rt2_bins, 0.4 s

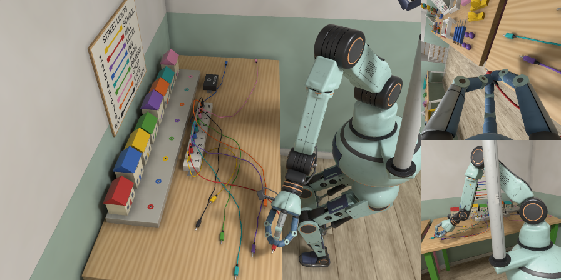R 290 512 848, 24 79 -57, -16 -55 -82, 1, tips 0 -3 142, 10 3 145, -11 3 145. Base. Camera 389 1077 1790, 11 -71 -69, -99 -13 -2

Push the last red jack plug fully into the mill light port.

0 128 128 144 128 128 128 210 128 128 128 128 129 128 128 128 128 128 128 128
